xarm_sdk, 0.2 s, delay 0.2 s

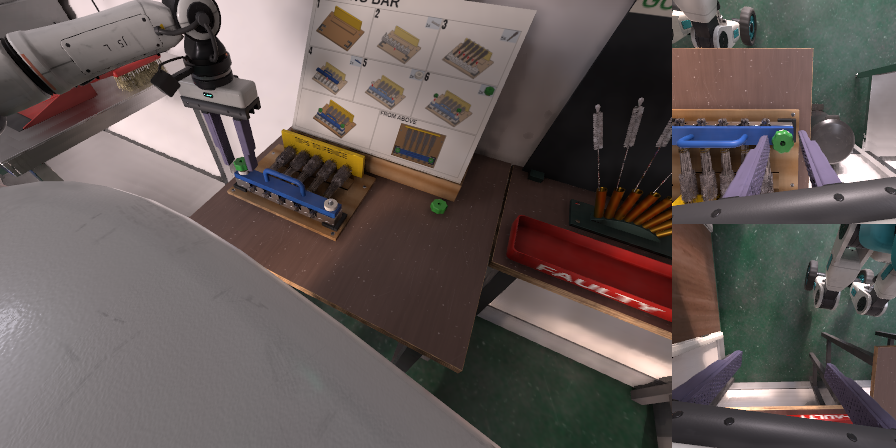R 330 -345 224, 0 0 -100, 0 100 0, 128. L 378 497 78, -1 0 -100, -31 95 0, 46. Base. Head 38 52. Camera 130 46 461, 49 38 -78, 62 -79 0
right.set_servo_cartesian([330.2, -344.9, 224.0, 180.0, 0.0, 180.0])
right.set_gripper_position(850)
left.set_servo_cartesian([378.1, 496.5, 78.0, 179.9, -0.6, -162.0])
left.set_gripper_position(303)
base.move(0.0, 0.0, 0.0)
head.move(38.0, 51.7)

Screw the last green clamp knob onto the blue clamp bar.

right.set_servo_cartesian([330.1, -345.0, 223.9, 180.0, 0.0, 180.0])
left.set_servo_cartesian([397.8, 460.8, 135.1, 179.9, -0.6, -161.5])
